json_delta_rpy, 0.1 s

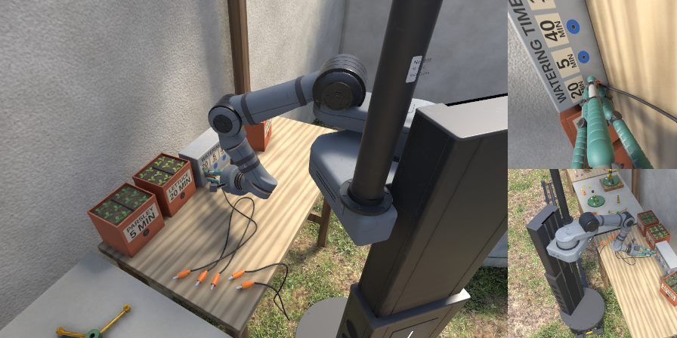R 501 405 856, 79 46 -41, -4 -62 -78, 19. Base. Camera -386 442 1590, 75 -17 -63, -26 -97 -4

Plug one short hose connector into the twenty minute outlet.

{"arm": {"position": {"x": 0.4, "y": 0.5, "z": 0.0}, "grip": 0.06}}
